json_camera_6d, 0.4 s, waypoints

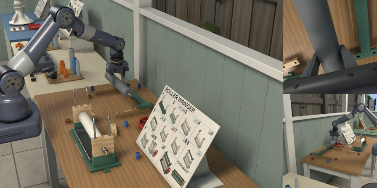R -125 -53 1984, 1 91 41, 91 -18 38, 47. Base. Camera 898, -1 -91 -41
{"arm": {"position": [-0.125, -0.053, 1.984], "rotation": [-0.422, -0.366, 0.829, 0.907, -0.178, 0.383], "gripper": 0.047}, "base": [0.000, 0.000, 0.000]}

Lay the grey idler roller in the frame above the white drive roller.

{"arm": {"position": [-0.149, -0.092, 1.847], "rotation": [-0.414, -0.367, 0.833, 0.910, -0.174, 0.376], "gripper": 0.037}, "base": [0.000, 0.000, 0.000]}
